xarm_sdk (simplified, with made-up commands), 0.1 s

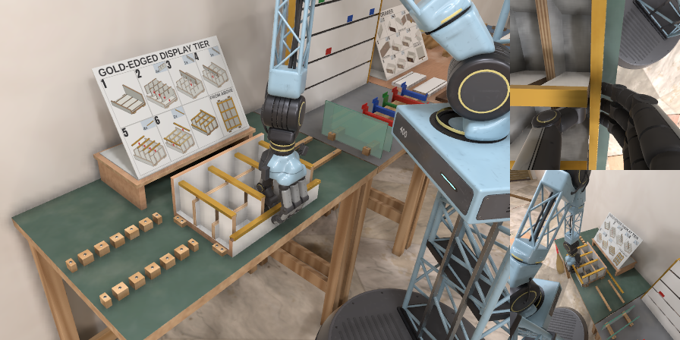R 449 -98 50, -1 1 -100, -60 80 2, 5, tips 0 -15 174, 30 13 178, 0 14 177, -30 15 177. Base. Camera 674 798 768, -15 -82 -55, -99 16 3
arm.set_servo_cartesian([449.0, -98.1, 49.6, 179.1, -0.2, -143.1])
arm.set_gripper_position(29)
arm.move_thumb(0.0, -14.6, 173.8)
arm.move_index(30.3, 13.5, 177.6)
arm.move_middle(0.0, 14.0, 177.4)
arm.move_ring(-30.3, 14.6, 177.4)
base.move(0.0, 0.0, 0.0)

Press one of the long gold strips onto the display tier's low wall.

arm.set_servo_cartesian([451.1, -95.8, 47.5, 179.4, 0.0, -143.1])
arm.set_gripper_position(0)
arm.move_thumb(0.0, 20.5, 152.1)
arm.move_index(30.3, -6.2, 168.6)
arm.move_middle(0.0, -5.3, 168.4)
arm.move_ring(-30.3, -3.8, 169.3)
base.move(0.1, 0.0, 0.0)
